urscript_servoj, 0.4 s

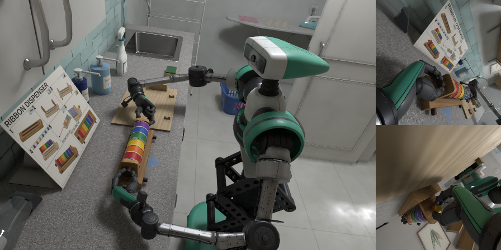R joints 79 32 -79 56 148 -98 144, 523 -55 984, -1 100 1, -86 -1 -51, 16, tips 15 31 124, 24 62 125, 6 64 125, -10 43 56, -22 42 50. L joints 10 55 -6 93 140 -48 8, 519 259 985, 1 -100 0, -99 -1 11, 15, tips 14 -32 124, 24 -62 125, 6 -61 125, -10 -43 56, -22 -42 51. Torso joints 250. Base. Camera 370 938 1725, -4 -81 -59, -99 -5 13
servoj([1.3856, 0.5596, -1.3805, 0.9754, 2.5860, -1.7024, 2.5176]) # right
rq_move(212) # right
set_thumb([0.015, 0.031, 0.124]) # right
set_index([0.024, 0.062, 0.125]) # right
set_middle([0.006, 0.064, 0.125]) # right
set_ring([-0.010, 0.043, 0.056]) # right
set_little([-0.022, 0.042, 0.050]) # right
servoj([0.1745, 0.9617, -0.1019, 1.6146, 2.4396, -0.8295, 0.1464]) # left
rq_move(215) # left
set_thumb([0.014, -0.032, 0.124]) # left
set_index([0.024, -0.062, 0.125]) # left
set_middle([0.006, -0.061, 0.125]) # left
set_ring([-0.010, -0.043, 0.056]) # left
set_little([-0.022, -0.042, 0.051]) # left
set_torso([0.250])
set_base([0.000, 0.000, 0.0000])

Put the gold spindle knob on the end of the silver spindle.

servoj([1.3818, 0.5695, -1.3775, 0.9875, 2.5855, -1.6973, 2.5092]) # right
rq_move(251) # right
set_thumb([0.018, 0.056, 0.114]) # right
set_index([0.021, 0.050, 0.121]) # right
set_middle([0.006, 0.050, 0.118]) # right
set_little([-0.021, 0.042, 0.050]) # right
servoj([0.1732, 0.9638, -0.0988, 1.6103, 2.4444, -0.8378, 0.1483]) # left
rq_move(254) # left
set_thumb([0.018, -0.057, 0.113]) # left
set_index([0.021, -0.047, 0.120]) # left
set_middle([0.005, -0.050, 0.120]) # left
set_ring([-0.010, -0.044, 0.055]) # left
set_base([0.000, 0.000, 0.0001])
